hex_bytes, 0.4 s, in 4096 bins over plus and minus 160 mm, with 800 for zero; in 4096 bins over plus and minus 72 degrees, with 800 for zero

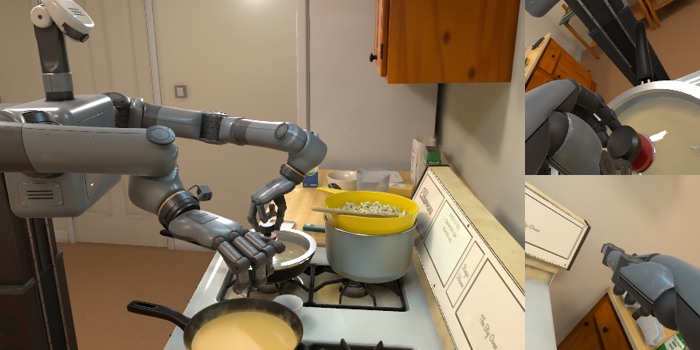R -40 343 599, 30 91 -27, 68 -41 -61, 0, tips 66 95 79, 27 81 104, 6 85 110, -16 79 105. L 0 451 1095, 0 100 -1, 98 0 21, 28, tips 17 -24 124, 26 -72 125, 6 -63 124, -14 -43 56. Base. Camera 1507, -1 28 96, 100 3 0

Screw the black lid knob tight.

800800800800800800FFF8008008008008008008008008008008008007FE80285D7FA807800DE67FA8128018007F38018007F0802800800800800800800
